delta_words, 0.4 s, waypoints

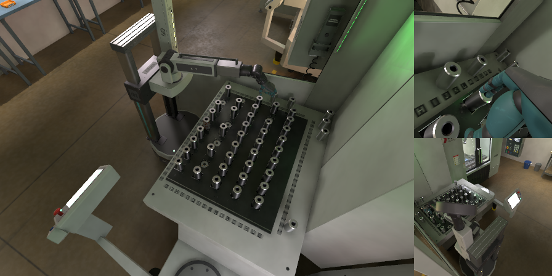R 426 1075 1108, -1 100 0, 100 1 -10, 66, tips 15 7 122, 24 88 123, 6 88 123, -9 31 78, -18 32 70. Base. Camera 1216, 0 83 56, 100 0 0

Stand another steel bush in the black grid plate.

R right 97 down 15 away 75 ccw 3 tipright 1 close 1t500500500i500500500m500500500r500500500l500500501 B500500500
